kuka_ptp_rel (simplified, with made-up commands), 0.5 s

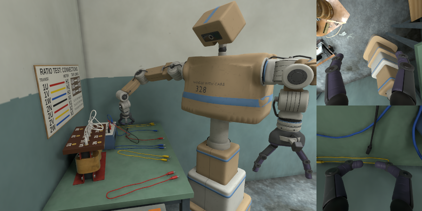R joints 37 85 -78 74 -64 -23 119, 107 -743 53, -32 -44 -84, 81 -59 0, 25, tips 0 -21 130, 0 20 131. L joints 101 61 -102 142 -84 0 -71, 251 330 182, 0 0 -100, 47 -88 0, 126, tips 0 75 146, 0 -74 147. Torso joints 533. Base. Camera 880 400 531, -69 -69 -23, -70 71 -3

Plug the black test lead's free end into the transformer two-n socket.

R: PTP_REL {A1 -2.99, A2 -5.61, A3 -1.59, A4 -9.91, A5 5.09, A6 2.41, A7 -2.61}
R: GRIP(27.0)
R: SET_thumb({thumb_x 0.0, thumb_y -1.0, thumb_z 0.0})
R: SET_index({index_x 0.0, index_y 1.1, index_z -0.1})
